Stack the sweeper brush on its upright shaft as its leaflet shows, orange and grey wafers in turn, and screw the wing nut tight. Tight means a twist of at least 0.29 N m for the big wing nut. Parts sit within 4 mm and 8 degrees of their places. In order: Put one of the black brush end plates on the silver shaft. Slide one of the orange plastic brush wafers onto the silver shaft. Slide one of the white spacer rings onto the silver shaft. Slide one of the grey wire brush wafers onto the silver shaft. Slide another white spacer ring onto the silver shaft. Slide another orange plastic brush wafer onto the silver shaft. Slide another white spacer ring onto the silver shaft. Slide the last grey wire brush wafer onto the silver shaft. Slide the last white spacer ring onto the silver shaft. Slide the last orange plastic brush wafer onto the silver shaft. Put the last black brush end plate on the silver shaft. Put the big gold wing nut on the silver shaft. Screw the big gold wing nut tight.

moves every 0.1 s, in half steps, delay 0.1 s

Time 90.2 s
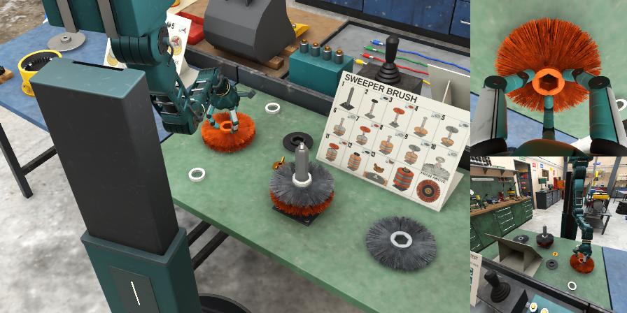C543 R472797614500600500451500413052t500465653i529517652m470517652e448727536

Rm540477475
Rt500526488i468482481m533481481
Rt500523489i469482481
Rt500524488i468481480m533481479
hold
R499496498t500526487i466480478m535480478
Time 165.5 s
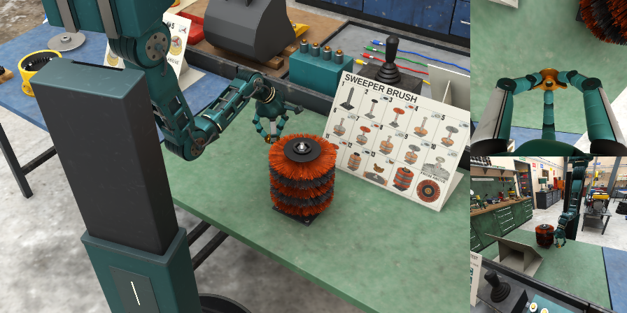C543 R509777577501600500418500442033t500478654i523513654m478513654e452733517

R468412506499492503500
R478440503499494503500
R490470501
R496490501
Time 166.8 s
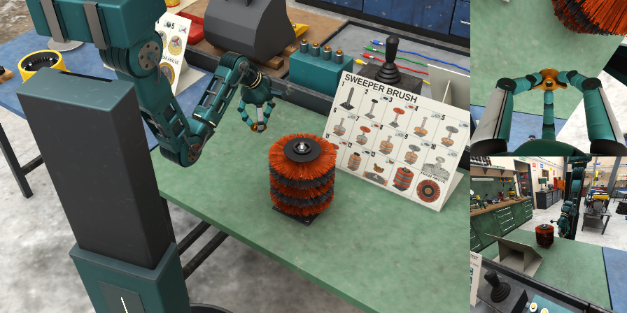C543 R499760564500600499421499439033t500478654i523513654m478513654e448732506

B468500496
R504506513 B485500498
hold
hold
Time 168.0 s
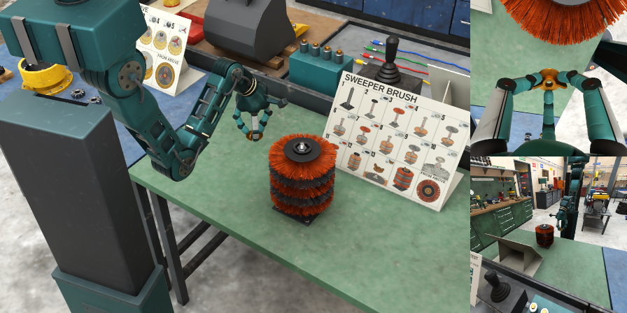C543 R498752550500600500418500443033t500478654i523513654m478513654e448730497

R578448461500524500500
R587458445500528500500
R588466436500530500500
R577484434500528500500
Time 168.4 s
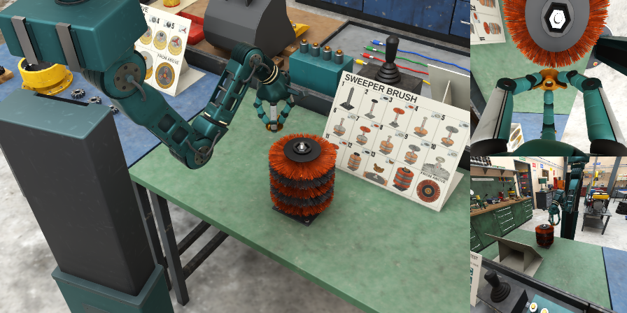C543 R514741542500600500409500458033t500478654i523513654m478513654e459725502

R560502440499524498500
R541514452499514498500
R526516466
R513512481
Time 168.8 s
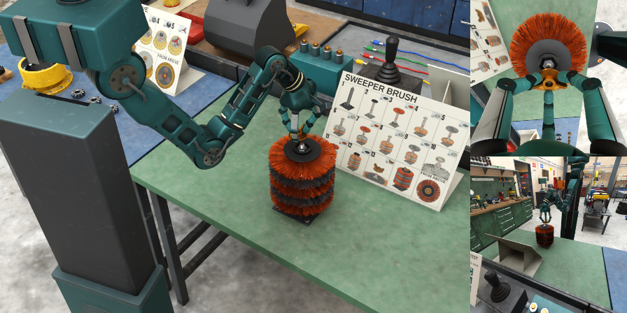C543 R527741530499600500403500474033t500478654i523513654m478513654e466723498

hold
hold
hold
hold
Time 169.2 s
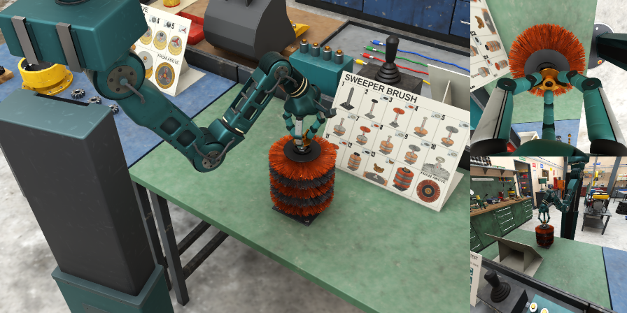C543 R529742527500600500403500474033t500478654i523513654m478513654e466724497

R501508504498500501500
R504518505
R504518505
R501512504
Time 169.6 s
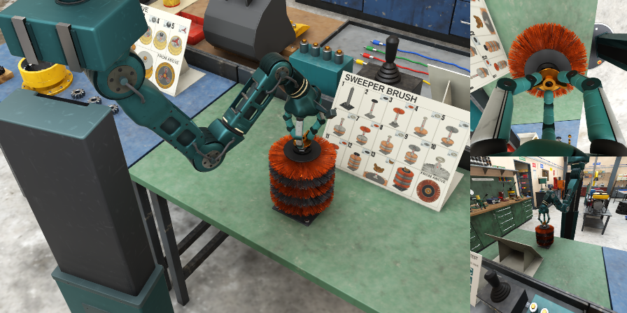C543 R530744528499600499403499474033t500478654i523513654m478513654e466724497

R500508500
R499506498500502500500
R500506500500508500500
R502502499500520500500
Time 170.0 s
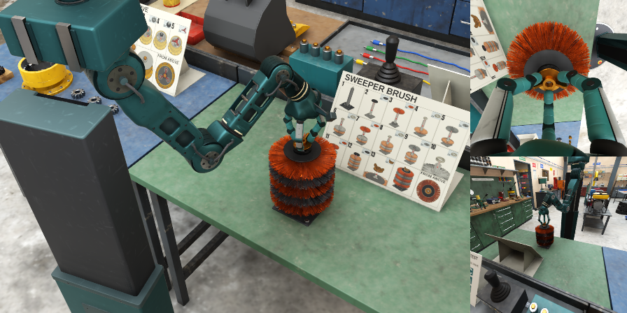C543 R529746528499600500403499474033t500478654i523513654m478513654e465724496

R504502499500540500500
R503502497500558500500
R501502497499568498500
R501502497499568498500
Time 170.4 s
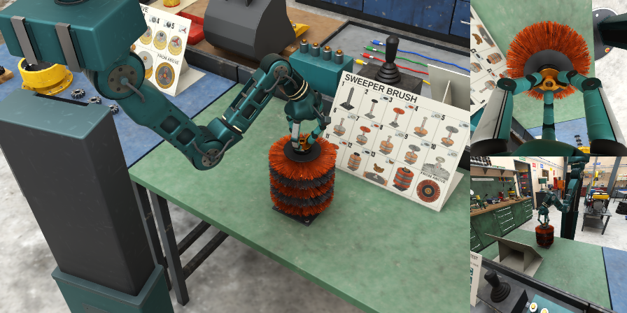C543 R530746528499600500400499501033t500478654i523513654m478513654e465724499

R501502497500554500500
R502502499500538500500
hold
R502502499497506499500
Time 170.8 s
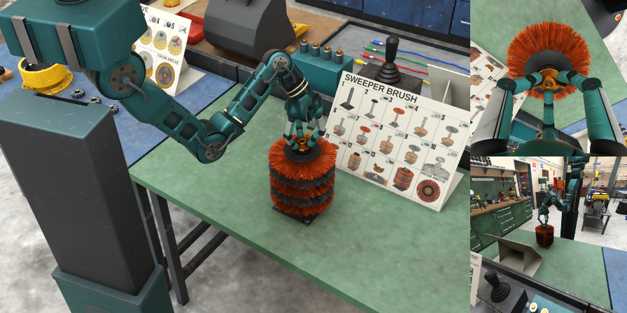C543 R530746528499600501408499540033t500478654i523513654m478513654e467722502

hold
R502502499500500500500
hold
hold
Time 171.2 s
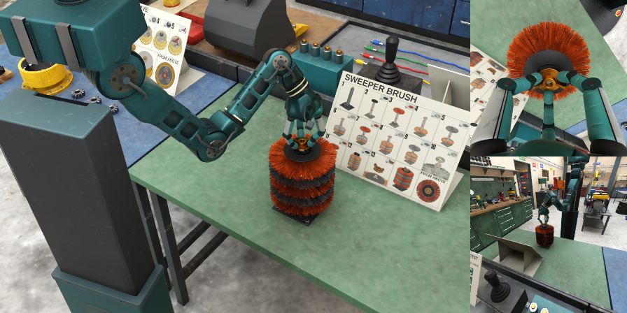C543 R530746528499600500409499542033t500478654i523513654m478513654e467721503

Rt500516491i475485485m525485485
Rt500482500i514508501m486508501
Rt500485499
Rt500484499i514508501m486508501
Rt500479499i514508500m486508500
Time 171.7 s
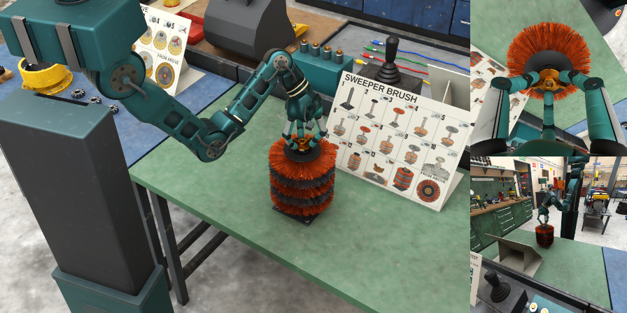C543 R530747528499600500409499542049t500468653i529517654m472516654e467721503

Ri511506498m488507498
R498500501t500489501i507504498m492505498
Rt500498500m496502498
Rt500502500
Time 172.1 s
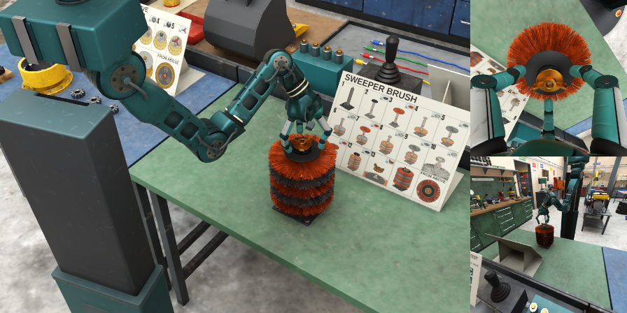C543 R530747528499600500409499542084t500448652i543525653m457525654e467721502

hold
hold
hold
R510496518500490500500i499500500m501500500
R518494534500478500500
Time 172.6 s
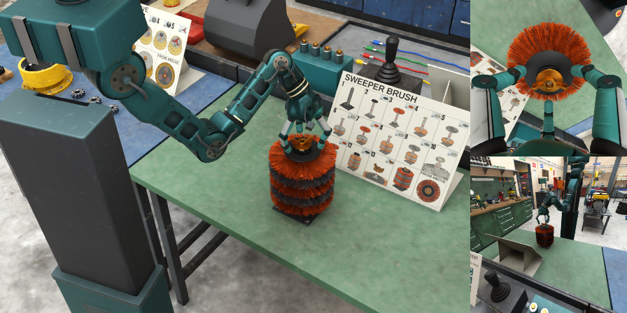C543 R530747528499600500409499542084t500450652i544525653m456525652e467721502

R508496548500468500500
R495500554500462500500
R500500557500464500500
R514500554502472499500
